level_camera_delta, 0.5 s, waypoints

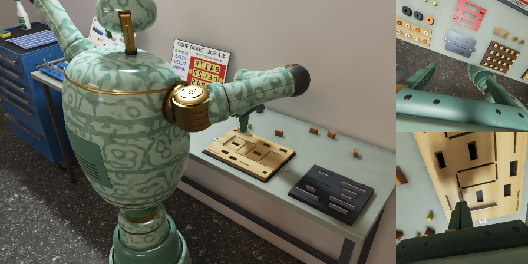R 157 745 1179, 0 100 0, -66 0 -75, 1. L -356 458 1497, 0 100 0, 83 0 -56, 110. Base. Camera 1692, -2 54 84, 100 3 0

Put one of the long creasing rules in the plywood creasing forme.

R496512503501500500499 L500500499 B500500500
